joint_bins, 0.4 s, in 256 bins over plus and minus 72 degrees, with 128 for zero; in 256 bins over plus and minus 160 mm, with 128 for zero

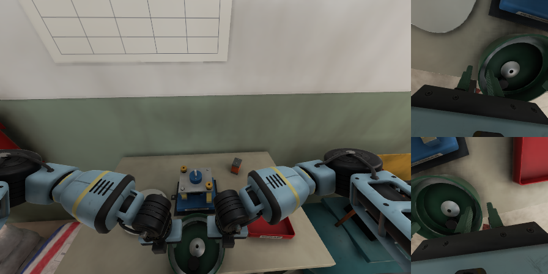R joints 89 25 -107 125 -113 80 -74, 279 -73 74, 2 -1 -100, -4 -100 1, 34. L joints 95 31 -115 130 -113 72 -76, 275 113 72, 0 -1 -100, 1 -100 1, 32. Torso joints 504. Base. Camera 119 -4 623, 80 -4 -60, -4 -100 0

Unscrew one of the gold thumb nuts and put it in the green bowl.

127 129 144 124 138 139 195 90 142 144 132 124 147 129 91 90 129 128 128 128
